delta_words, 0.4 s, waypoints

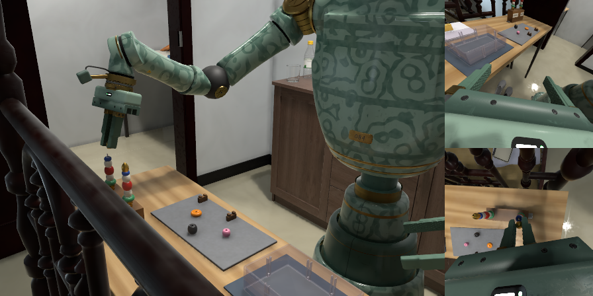R -261 313 844, -22 94 -28, -80 0 60, 14. L 335 422 599, -84 37 39, 43 2 90, 110. Base. Camera 497, 0 36 93, 100 1 0

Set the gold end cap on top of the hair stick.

R left 6 down 10 near 8 tipaway 0 close 13 L right 0 B500500500
